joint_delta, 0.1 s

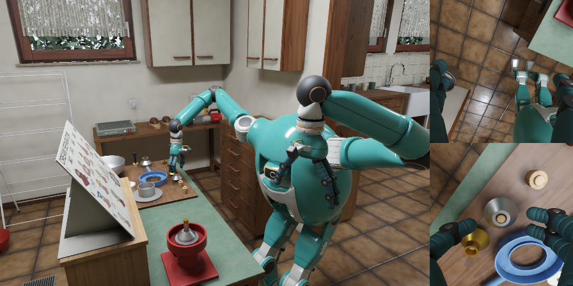R joints 86 129 -87 121 105 -61 -22, 304 -512 79, 1 1 -100, 86 51 2, 58, tips 0 -38 136, 12 37 138, -12 37 138. L joints 132 91 -72 97 -64 115 -43, 440 338 356, 0 -1 -100, 9 -100 1, 126, tips 0 75 145, 12 -74 147, -12 -74 147. Torso joints 401. Base. Camera 983 697 685, -58 -75 -32, -79 61 -1

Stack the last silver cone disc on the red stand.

R498495498497497504500499t500500499i500500500m500500500 B500500500
